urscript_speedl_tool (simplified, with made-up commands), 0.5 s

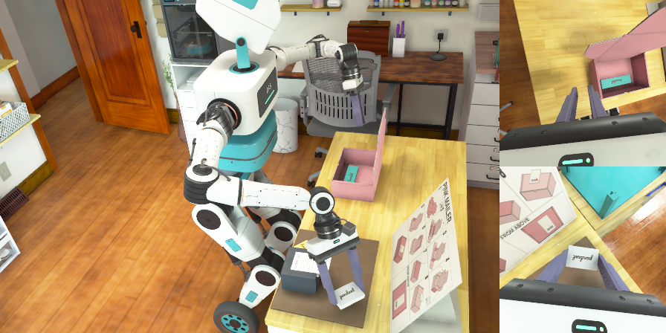R 142 1002 831, 19 91 -38, -90 0 -44, 74. L 312 923 1551, 14 94 -32, -37 -25 -89, 26. Base. Camera 1846, -6 57 82, 99 11 0

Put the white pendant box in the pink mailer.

right: speedl(in_tool([-0.061, -0.082, -0.174, 0.07, 0.01, -0.16]), a=5)
right: rq_move(120)
left: speedl(in_tool([0.000, 0.000, 0.000, 0.00, 0.00, 0.00]), a=5)
left: rq_move(204)
set_base([0.000, 0.000, 0.000])
